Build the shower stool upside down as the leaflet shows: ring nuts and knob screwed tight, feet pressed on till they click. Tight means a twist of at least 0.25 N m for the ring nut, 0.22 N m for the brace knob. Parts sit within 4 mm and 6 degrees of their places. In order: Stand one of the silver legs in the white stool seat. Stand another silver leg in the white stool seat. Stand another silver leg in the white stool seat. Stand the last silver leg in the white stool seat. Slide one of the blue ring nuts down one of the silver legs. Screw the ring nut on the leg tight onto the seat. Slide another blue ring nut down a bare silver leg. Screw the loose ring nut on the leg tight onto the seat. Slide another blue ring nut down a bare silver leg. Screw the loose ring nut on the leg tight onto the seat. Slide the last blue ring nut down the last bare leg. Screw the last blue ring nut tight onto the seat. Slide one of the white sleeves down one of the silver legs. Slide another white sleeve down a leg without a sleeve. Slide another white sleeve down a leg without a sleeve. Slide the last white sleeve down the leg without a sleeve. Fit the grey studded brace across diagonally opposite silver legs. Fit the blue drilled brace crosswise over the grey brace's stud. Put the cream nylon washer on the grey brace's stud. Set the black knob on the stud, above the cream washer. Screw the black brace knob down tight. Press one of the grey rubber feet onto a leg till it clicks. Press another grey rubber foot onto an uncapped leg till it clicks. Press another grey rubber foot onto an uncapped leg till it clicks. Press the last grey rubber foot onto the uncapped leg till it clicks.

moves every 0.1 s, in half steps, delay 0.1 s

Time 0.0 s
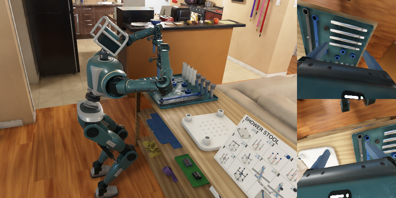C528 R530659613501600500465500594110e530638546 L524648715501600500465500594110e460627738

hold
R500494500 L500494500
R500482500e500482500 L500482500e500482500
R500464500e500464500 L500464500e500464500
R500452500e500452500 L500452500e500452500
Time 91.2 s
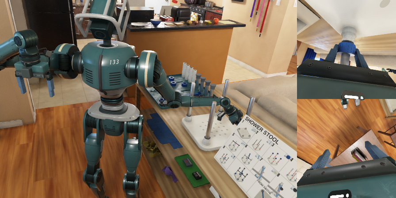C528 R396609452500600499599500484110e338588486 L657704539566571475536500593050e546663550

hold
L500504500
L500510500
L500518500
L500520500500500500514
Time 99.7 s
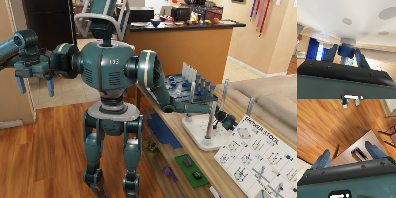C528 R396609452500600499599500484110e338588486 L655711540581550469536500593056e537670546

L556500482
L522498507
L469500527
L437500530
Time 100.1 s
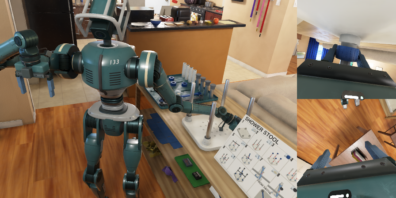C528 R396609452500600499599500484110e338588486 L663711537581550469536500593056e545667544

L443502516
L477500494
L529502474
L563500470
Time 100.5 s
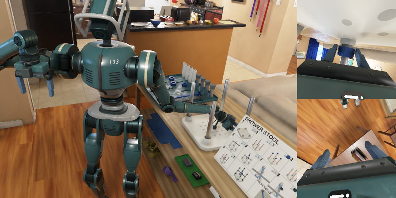C528 R396609452500600499599500484110e338588486 L655711540581550469536500593056e537670546

L558500482
L522500504
L472500524
L437498530
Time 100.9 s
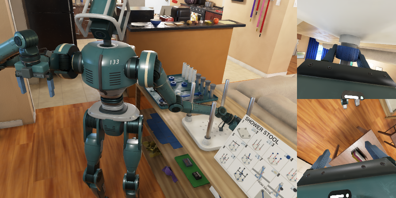C528 R396609452500600499599500484110e338588486 L663712537581550469536500593056e545667545

L447500525
L477500512
hold
hold
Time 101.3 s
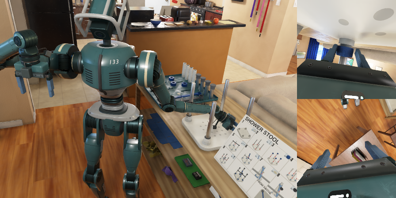C528 R396609452500600499599500484110e338588486 L655711541581550469536500593056e538669547

L496500493e497506490
L501502484e500508487
L531502473
L563500470
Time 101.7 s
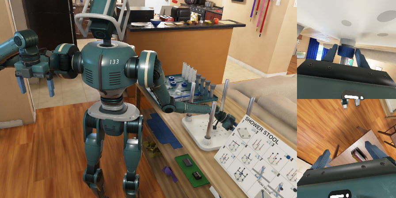C528 R396609452500600499599500484110e338588486 L655712539581550469536500593056e540669545

L558498482
L524500503
L470500524
L437500530
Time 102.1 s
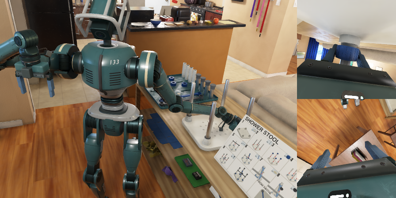C528 R396609452500600499599500484110e338588486 L664712537581550469536500593056e548666543

L443502516
L478500493
L529500474
L563500470
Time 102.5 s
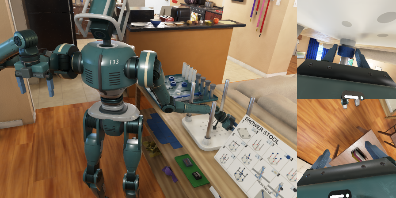C528 R396609452500600499599500484110e338588486 L655712540581550469536500593056e537670546

L558500482
L522500504
L471500526
L437498530
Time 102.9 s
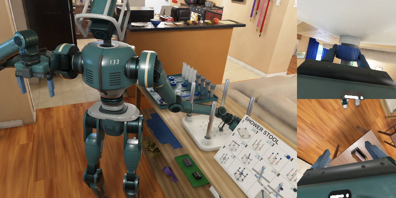C528 R396609452500600499599500484110e338588486 L663712537581550469536500593056e545667545

L443502516
L478500493
L529502474
L562500468
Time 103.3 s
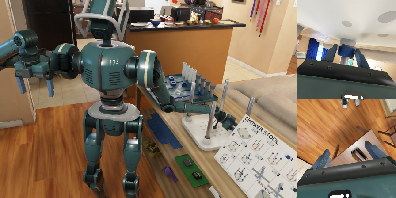C528 R396609452500600499599500484110e338588486 L655712540581550469536499593056e540669546

L557498480
L522500504
L471500526e471510510
L439500531e435526518
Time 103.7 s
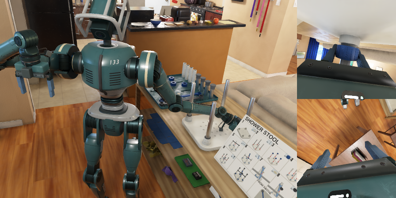C528 R396609452500600499599500484110e338588486 L664712537581550469536500593056e547666544

L453502522500492500500
L490500503500482500500
L513498491500478500500
L515498490500480500500
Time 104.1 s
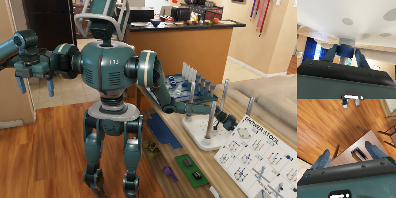C528 R396609452500600499599500484110e338588486 L656712540582550474531500595056e538670545

L511498495500488500500
hold
hold
L500500500500500500490
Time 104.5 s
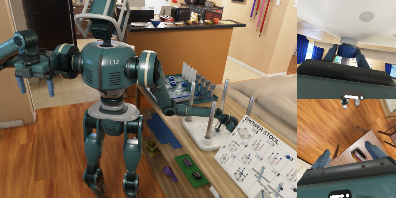C528 R396609452500600499599500484110e338588486 L659712539585550481522500598056e539671541

hold
hold
hold
L499500498500502500500
L498502496500516500493
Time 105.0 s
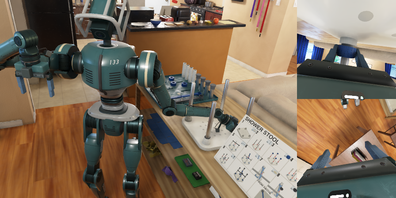C528 R396609452500600499599500484110e338588486 L659712539585550481522500598051e539671541

L497502495500532500504
L497502495501542502500
L497502495501544502500
L496502497501536502500
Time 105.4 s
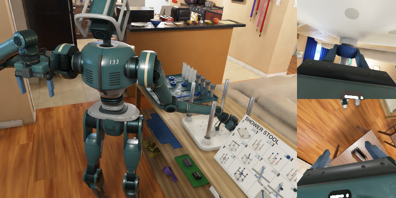C528 R396609452500600499599500484110e338588486 L659712539579550465540500592051e544666548

L496500497500526500500
hold
hold
hold
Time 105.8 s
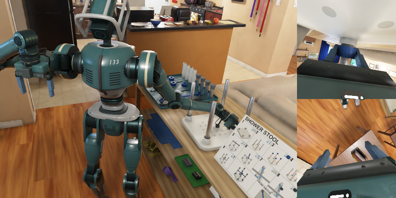C528 R396609452500600499599500484110e338588486 L658712538574550454553500585050e547664548

hold
hold
L499500498
hold
hold
L499500498503502501516
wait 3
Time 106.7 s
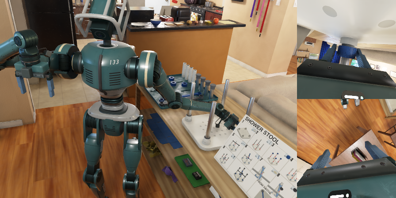C528 R396609452500600499599500484110e338588486 L658712538573550454553500585066e547664549

hold
hold
L492492506503496505500
L475480517507486514500
L462466526511478521500e447500550
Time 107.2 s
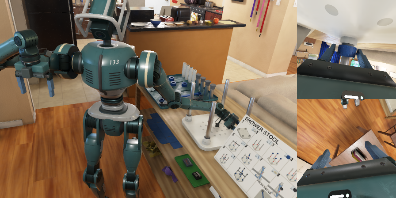C528 R396609452500600499599500484110e338588486 L657711539573553456551500586066e546664550

L457456526512474523500e452494547
L466438522510478520500e467486541
L480418514505486513500e487480536
L492400506
